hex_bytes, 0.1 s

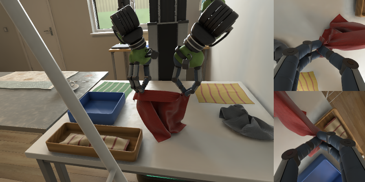R -6 254 566, -7 93 -37, -70 -30 -64, 0, tips 0 -5 145, 12 4 146, -12 5 146. L 151 257 531, 0 100 0, -90 0 44, 0, tips 0 6 144, 12 -4 146, -12 -4 146. Base. Camera 451, -3 42 91, 100 7 0

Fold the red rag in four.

81A825792800800800FF4800800800800800800800800800806800786800800800FFF800800800800800800800800800800800800
